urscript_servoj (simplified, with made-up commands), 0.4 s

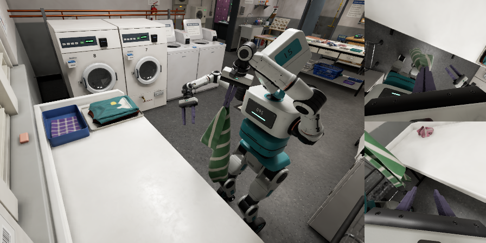R joints 102 95 -105 111 -49 59 -27, 416 -308 989, 30 69 -66, 59 -68 -45, 58. L joints 139 8 -96 59 -41 105 98, 406 -4 1294, 0 -17 -98, 61 -78 14, 3. Torso joints 355. Base. Camera 987 591 1731, -41 -71 -57, -88 46 6
right: servoj([1.7733, 1.6536, -1.8267, 1.9353, -0.8636, 1.0324, -0.4741])
right: rq_move(140)
left: servoj([2.4313, 0.1321, -1.6748, 1.0350, -0.7183, 1.8407, 1.7170])
left: rq_move(250)
set_torso([0.355])
set_base([0.000, 0.000, 0.0000])

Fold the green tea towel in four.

right: servoj([1.7732, 1.6539, -1.8271, 1.9344, -0.8627, 1.0326, -0.4755])
left: servoj([2.4648, 0.0846, -1.7311, 0.9950, -0.6911, 1.8761, 1.9395])
left: rq_move(251)
